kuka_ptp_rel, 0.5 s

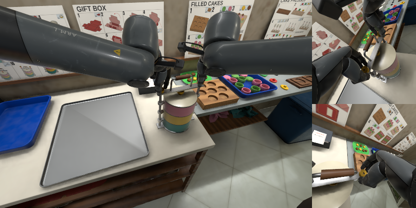R joints 115 88 -104 131 74 -78 94, 546 -234 224, -1 -1 -100, 89 -45 0, 24, tips 15 27 123, 25 67 125, 6 67 125, -14 42 57. L joints 125 51 -102 120 83 -49 74, 513 -76 224, 1 0 -100, -88 47 0, 25, tips 16 -25 124, 25 -67 124, 6 -66 125, -14 -43 56. Torso joints 573. Base. Head -7 43. Camera 132 -10 512, 72 -9 -69, -12 -99 0

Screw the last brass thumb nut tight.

R: PTP_REL {A1 -3.98, A2 9.74, A3 3.85, A4 -4.48, A5 22.52, A6 25.95, A7 -65.96}
R: GRIP(28.2)
R: SET_thumb({thumb_x 1.5, thumb_y -2.2, thumb_z 0.0})
R: SET_index({index_x 0.1, index_y 1.5, index_z 0.0})
R: SET_middle({middle_x 0.0, middle_y 2.4, middle_z 0.1})
R: SET_ring({ring_x -0.2, ring_y -0.2, ring_z 4.5})
L: PTP_REL {A1 6.60, A2 -11.93, A3 -1.44, A4 -6.20, A5 7.23, A6 -19.95, A7 34.17}
L: GRIP(30.2)
L: SET_thumb({thumb_x -0.1, thumb_y 1.8, thumb_z 0.0})
L: SET_index({index_x 0.3, index_y -1.4, index_z 1.0})
L: SET_middle({middle_x 0.0, middle_y -4.4, middle_z 0.1})
L: SET_ring({ring_x -0.2, ring_y 1.1, ring_z 5.0})
